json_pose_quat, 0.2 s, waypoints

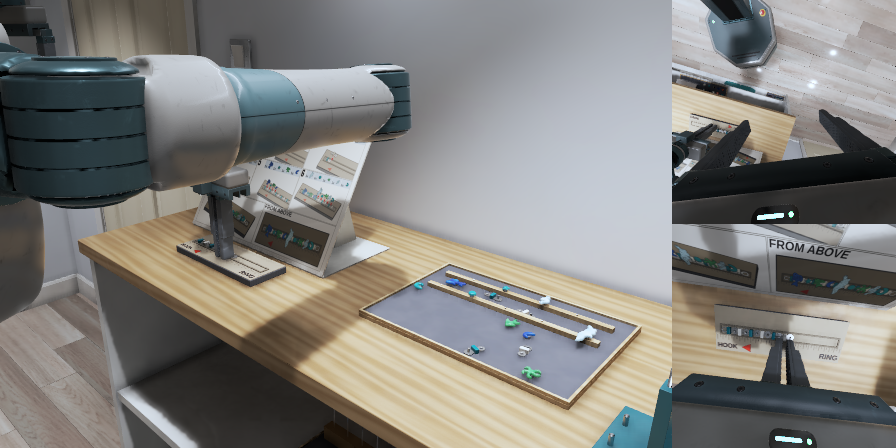R 588 -45 32, 0 0 -100, -43 -90 0, 8. L 503 287 302, 0 0 -100, 0 100 0, 128. Base. Camera -302 -592 456, 88 32 -34, 34 -94 -1
{"right": {"position": [0.588, -0.045, 0.032], "rotation": [0.000, -0.975, 0.222, -0.002], "gripper": 0.008}, "left": {"position": [0.503, 0.287, 0.302], "rotation": [0.001, 0.000, -1.000, 0.000], "gripper": 0.128}, "base": [0.000, 0.000, 0.000]}

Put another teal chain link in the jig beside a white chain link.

{"right": {"position": [0.588, -0.045, 0.036], "gripper": 0.009}, "left": {"position": [0.502, 0.287, 0.302]}}
